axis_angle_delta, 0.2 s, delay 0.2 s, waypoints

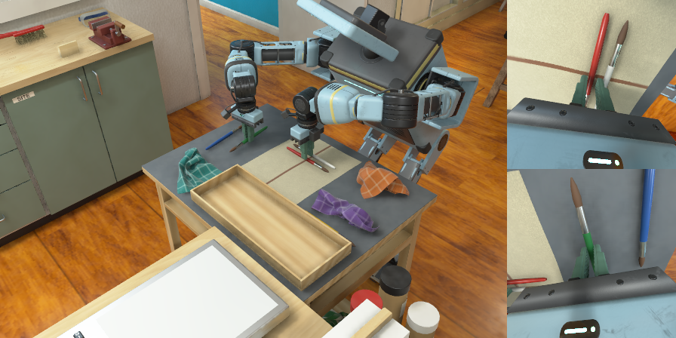R 523 -224 879, -1 0 -100, 12 -99 0, 10. L 447 -6 879, 0 0 -100, -100 1 0, 17. Base. Camera 1425 945 1890, -48 -62 -62, -76 65 -6

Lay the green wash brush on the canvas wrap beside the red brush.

right position: 0.0 0.2 2.2; rotation: 0.14 0.09 0.99 0.3; gripper: 0.8
left position: 0.0 0.1 2.3; rotation: 0.61 0.73 0.30 0.1
base: 0.0 -0.1 0.0
